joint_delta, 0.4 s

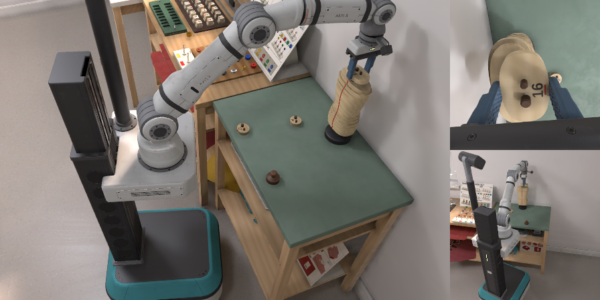R joints -10 41 56 0 84 83, 710 118 326, -1 -1 -100, -95 -30 1, 54. Torso joints 486. Base. Camera 183 -897 1156, 6 65 -76, 100 -8 1

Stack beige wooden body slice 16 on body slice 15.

R482535456504507522489 B500500500
